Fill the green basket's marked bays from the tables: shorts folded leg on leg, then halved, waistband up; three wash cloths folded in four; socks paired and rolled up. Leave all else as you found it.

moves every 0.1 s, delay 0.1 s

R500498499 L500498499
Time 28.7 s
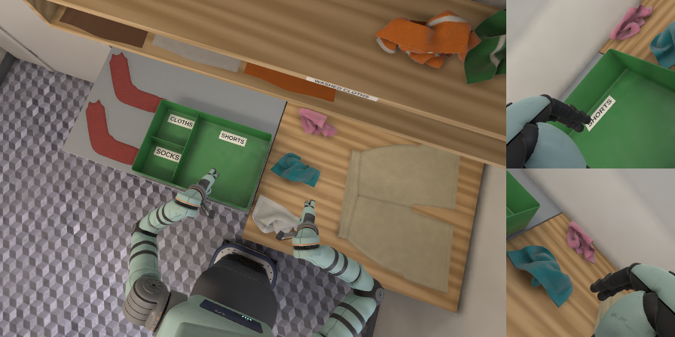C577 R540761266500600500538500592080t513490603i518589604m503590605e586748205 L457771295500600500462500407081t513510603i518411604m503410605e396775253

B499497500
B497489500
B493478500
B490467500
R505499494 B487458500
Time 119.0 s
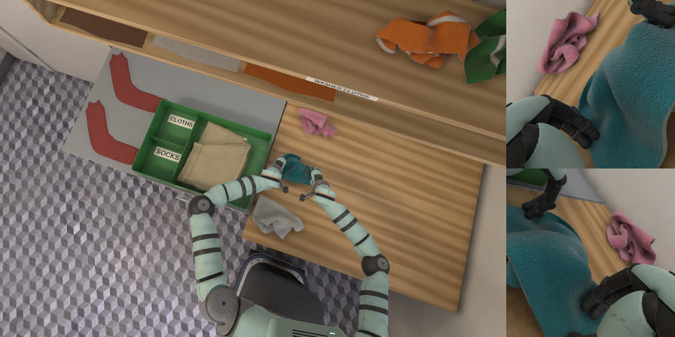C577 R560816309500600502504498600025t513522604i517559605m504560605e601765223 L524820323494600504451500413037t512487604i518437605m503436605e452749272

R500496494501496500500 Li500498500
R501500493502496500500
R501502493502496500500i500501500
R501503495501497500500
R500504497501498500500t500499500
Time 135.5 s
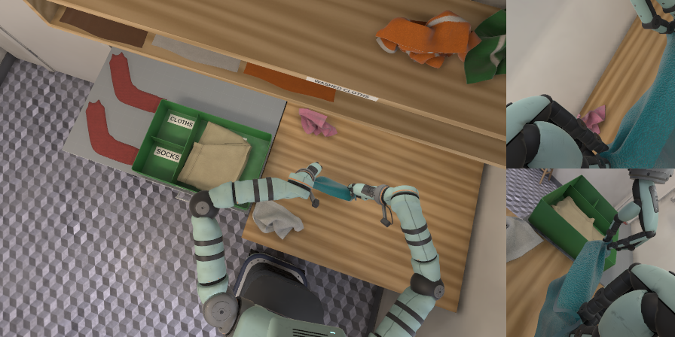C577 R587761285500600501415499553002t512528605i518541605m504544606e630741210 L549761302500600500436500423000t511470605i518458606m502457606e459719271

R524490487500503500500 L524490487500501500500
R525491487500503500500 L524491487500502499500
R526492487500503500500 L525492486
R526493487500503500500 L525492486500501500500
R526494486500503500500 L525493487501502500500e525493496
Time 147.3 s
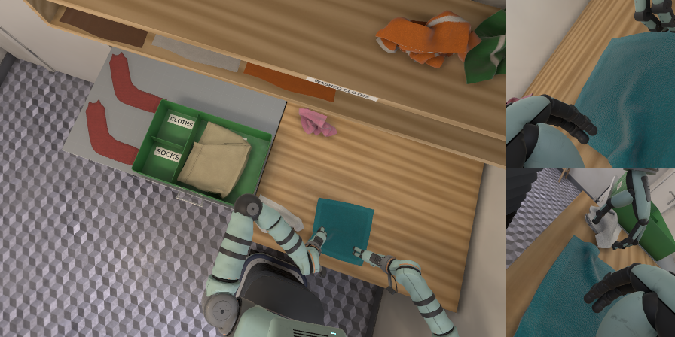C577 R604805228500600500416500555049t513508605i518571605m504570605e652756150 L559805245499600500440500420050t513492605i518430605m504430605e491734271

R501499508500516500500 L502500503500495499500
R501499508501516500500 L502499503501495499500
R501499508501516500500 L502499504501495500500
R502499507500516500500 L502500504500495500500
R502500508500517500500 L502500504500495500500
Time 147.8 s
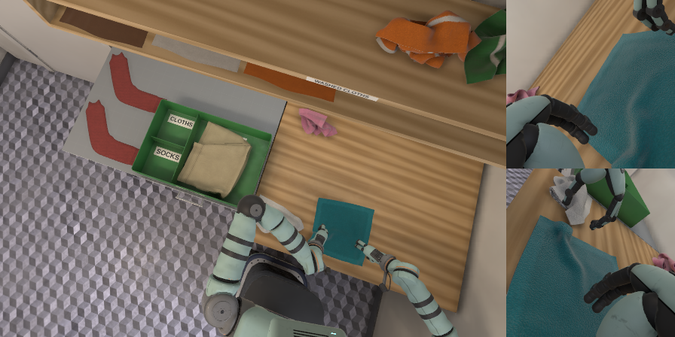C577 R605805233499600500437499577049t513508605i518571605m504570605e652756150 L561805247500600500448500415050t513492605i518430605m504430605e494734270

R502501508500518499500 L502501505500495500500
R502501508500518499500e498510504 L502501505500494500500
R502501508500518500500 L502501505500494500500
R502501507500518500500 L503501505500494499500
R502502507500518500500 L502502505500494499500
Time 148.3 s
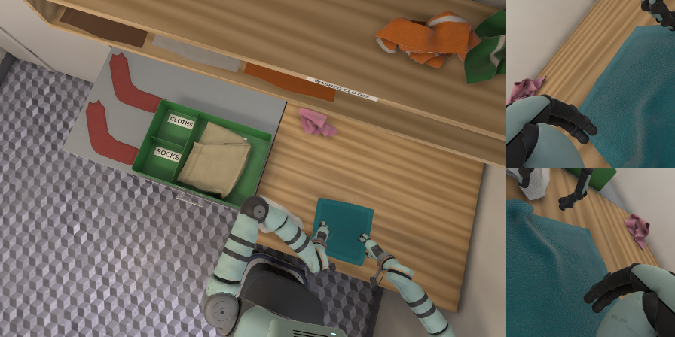C577 R607806238500600500466500594049t513508605i518571605m504570605e652759152 L563806250499600500457500410050t513492605i518430605m504430605e496734269

R502502508500518500500 L502502506500495500500
R502502508500518499500 L502502506500495500500
R502502508501518499500 L502503505501494500500
R501503507501518500500 L502503505501494500500
R502504507500517500500 L502503505500495499500
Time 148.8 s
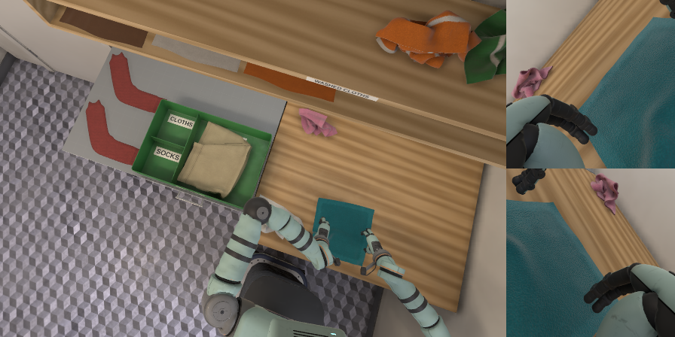C577 R609808243500600500501500600049t513508605i518571605m504570605e650765157 L565809254500600500468500405050t513492605i518430605m504430605e499735268

R502505507500515500500 L501505506500496499500
R502511507500508499500 L501511507500497500500
R502516507500502499500 L502516507500499500500
R501515504 L502516504
R500512501 L500512502
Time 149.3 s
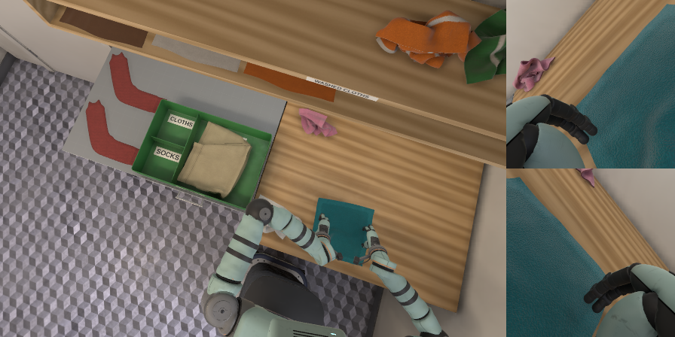C577 R611814247500600500521500598049t513508605i518571605m504570605e647772161 L566814258500600500474500403050t513492605i518430605m504430605e500740268

R499509500500500500500 L499508500
R499506499 L499506499
R498503499 L499503499
R498501499 L499501499
R499501500i500499500 L499501500t500499500
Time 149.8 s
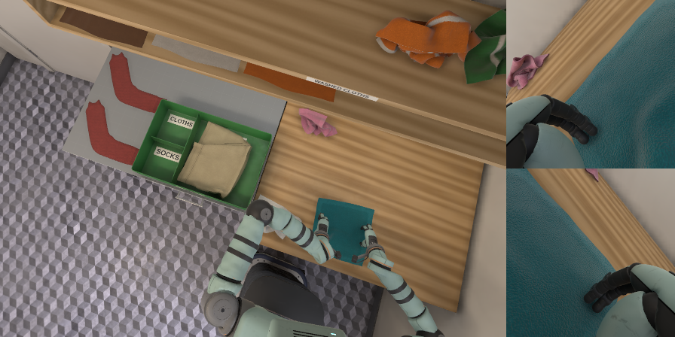C577 R611820247500600500521500598049t512509605i518571605m504570605e646775161 L567819258500600500474500404050t513492605i518430605m503430605e501744267

R499501500 L499501500
Rt501499499
hold
Rt501502500i500497500m500497500 Lt500497500i500502500m500503501
Rt500506500i500495500m500495500 Lt500495500i500505500m500505500
hold
Ri500495500m500495500 Lt500495500i500505500m500505500
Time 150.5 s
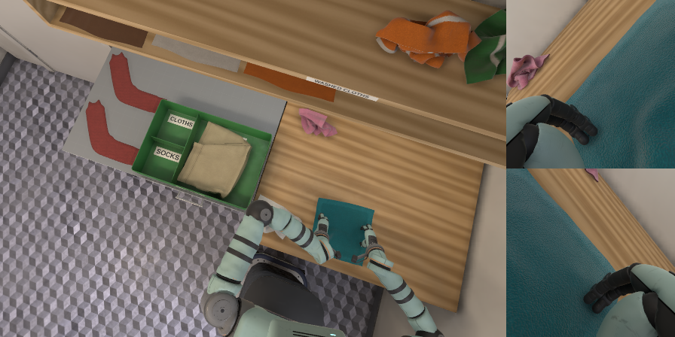C577 R611820247500600500521500598048t512509604i518570605m503569605e646775161 L567819258500600500474501404048t512492605i517431605m503430605e501744267

Rt500505500i500495500m500495500 Lt500495500i500505500m500504500
Ri500495500 Li500505500m500504500
Rt500504500i500495500m500496500 Lt500496500i500505500m500504500
Rt500504500i500495500m500496500 Lt500496500i500506500m500504500
Ri500495500m500496500 Lt500495500m500504501
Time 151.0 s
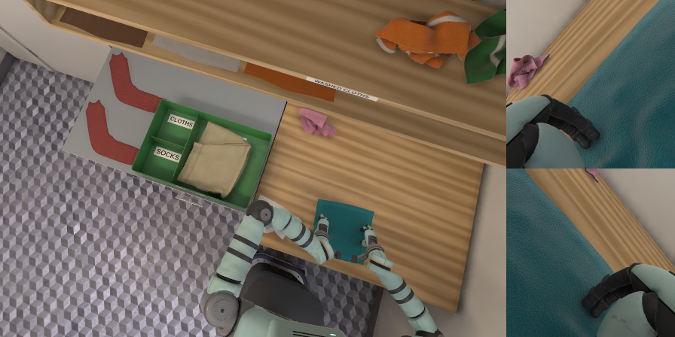C577 R611820247500600500521500598036t512514604i518564605m503562605e646775161 L567819258500600500473501404036t512486605i517437605m503437605e501744267

Rt501504500i500495500m500496500 Li500506500m500504501
Rt501504500i500494500m500496500 Lt500495500i500506500m500505500
Rt500504500i500494500m500496500 Lt500495500i500506500m500505500
Rt500505500i500494500m500496500 Lt500494500i500507500m500505500
Ri500493499m500496500 Lt500494499i500507499m500505500
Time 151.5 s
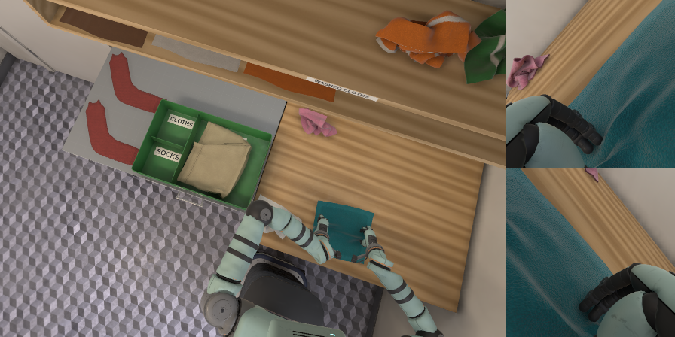C577 R611820247500600500521500598028t512517604i518558606m504557605e646775161 L567819258500600500473501404026t512482605i517444606m503443605e501744267

Rt500505500i500493499m500496500 Lt501494500i500508499m500505500
Rt500505500i500494500m500496500 Lt501494500i500507500m500505500
Rt500505500i500495500m500496500 Lm500505500
Rt500506500i500494500m500495500 Lt500493499i500507499m500505500
Rt500505500i500493499m500495500 Lt500492499i500503499m500505500
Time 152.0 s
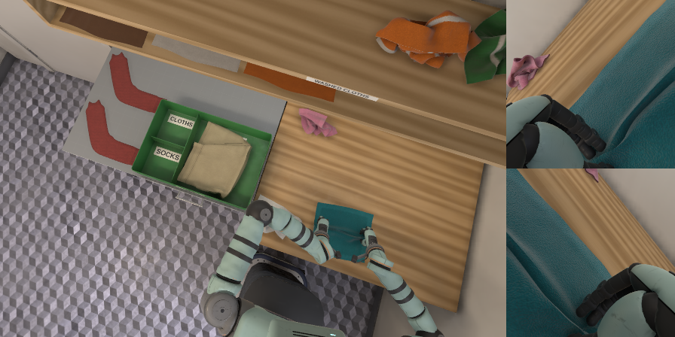C577 R611819247500600500521500598016t512522605i518551606m504552605e646775161 L567819258500600500474501404013t513477605i518452606m503451605e501744267

Rt500506500i500493499m500495500 Lt500496499m500505500
Rt500506500i500493499m500495500 Lm500505500
Rt500502500i499494499m500495500 Lt501489497i500507498m500502499
Ri499494498m500494499 Lt502477493i499514495m500505497
Rt500502499i499494498m500493499 Lt504467486i498520490m501508495
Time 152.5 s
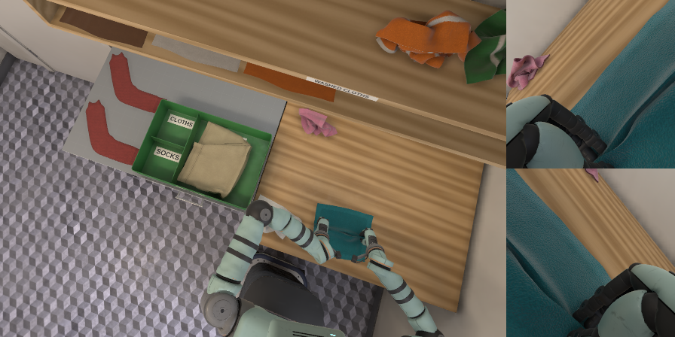C577 R611819247500600500521500598007t512525605i519544606m503546606e646775161 L567819258500600500473501404010t513477605i518454606m503455606e501744267

Rm500494499 Lt504467484i498520489m501508495
Rt501509498i499497499m500498499
Rt502522493i499490495m501495496 Lm500508496
Rt504532487i498483491m501491494
Rt504535484i497481489m501490494 Lt504468485m500509496
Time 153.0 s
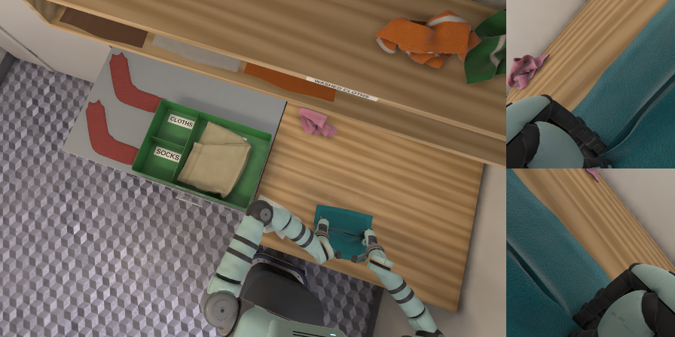C577 R611819247500600500521500598005t512524605i518541605m503542606e646775161 L567819258500600500473500404003t513472604i518457605m504456604e501744267

Ri497481490 Li498521490
Rt504533484
Rt505533484i497480489 Li498521489m499510495
Rt505534484m503490495 Lt503467484i498521489
R500500500 L498501499
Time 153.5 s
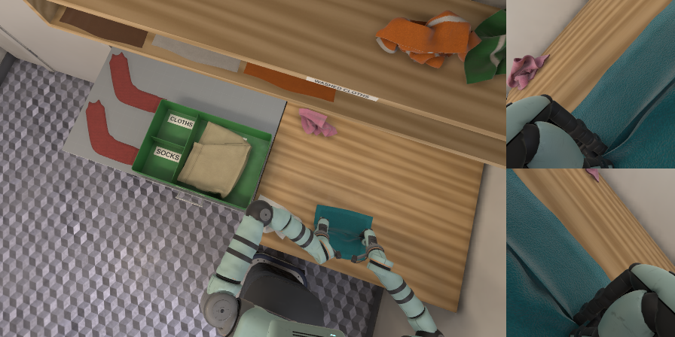C577 R611819247500600500521500598001t512527605i517541605m502541604e646775161 L567819258501600500474501404003t513473605i518458605m505456604e501744267

R500493500i497480489 L498494499t504466484
R500486500 L499487500
R500480501i497479488m503490494 L499481501
R500478501t505534483 L498478501m501510495
R499478502 L499478502
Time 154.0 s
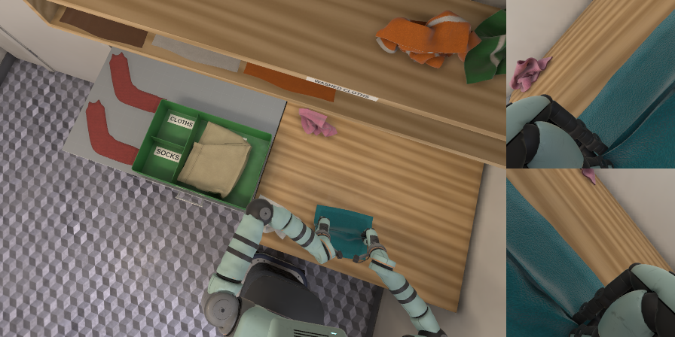C577 R611815248500600500521500598000t512527605i518541605m502540605e647772162 L567815259500600500473500404003t513473605i517458606m503457605e500740268

R500479504 L500480503
R501481505 L500481505
R501482506 L500482506
R501483508 L500483508
R501483510 L501483510
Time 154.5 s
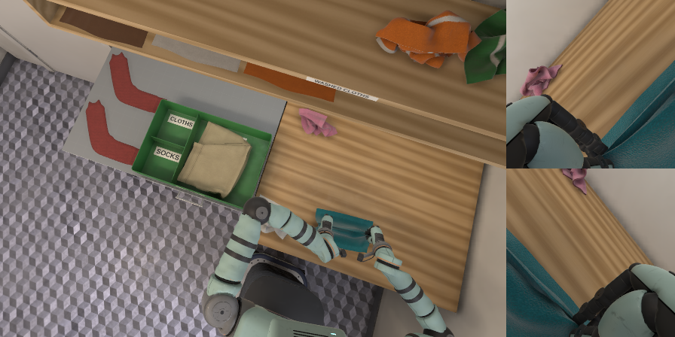C577 R612804250500600500521500598000t512527605i518541605m502540605e648766165 L568804261500600500474500404003t514473605i517458606m507457605e498733268

R502484512 L502484512
R503485514 L502485514
R503486516 L502486517
R503487518 L503487518
R504488518 L503489518
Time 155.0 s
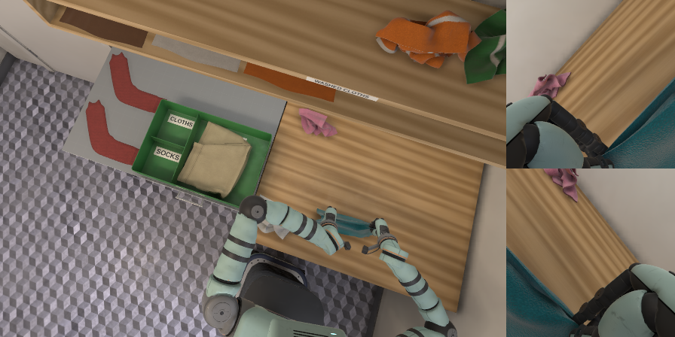C577 R614796258500600500521500598000t512527605i518541605m502540605e648763172 L569796269500600500474500404003t514473605i517458606m507457605e495729269

R504490518 L503490519
R504491518 L503491519
R503492517 L503493517
R501495510 L501496510
hold
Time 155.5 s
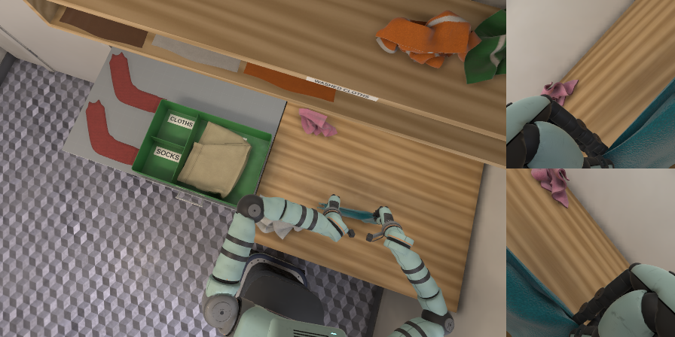C577 R616792268500600500521501598000t512527605i518541605m502540605e646762181 L572792279500600500474500404003t514473605i517458606m507457605e494729270

hold
hold
hold
hold
hold
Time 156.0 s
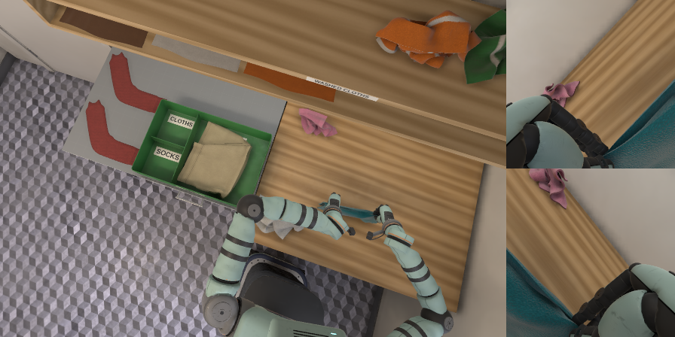C577 R617791269500600500521500598000t512527605i518541605m502540605e645762181 L572791280500600500474500404003t514473605i517458606m507457605e494729270

hold
hold
hold
hold
hold
